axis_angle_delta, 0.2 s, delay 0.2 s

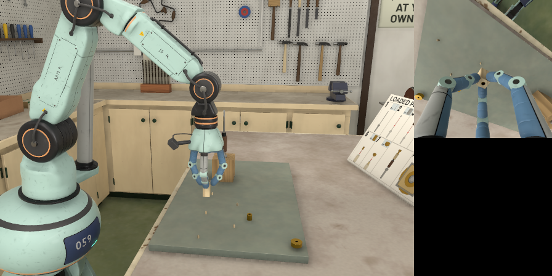R 413 94 1028, 0 0 -100, -24 97 0, 17, tips 0 -15 145, 15 7 146, -16 8 146. Base. Camera 753 -739 1397, -36 89 -27, 93 38 0

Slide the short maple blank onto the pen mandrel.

position: -1.1 6.6 6.4; rotation: 0.05 0.26 0.97 1.5; gripper: 0.2; thumb: 0.0 0.4 -0.2; index: -0.9 -0.2 -0.4; middle: 0.8 -0.2 -0.4
base: 0.0 0.0 0.0
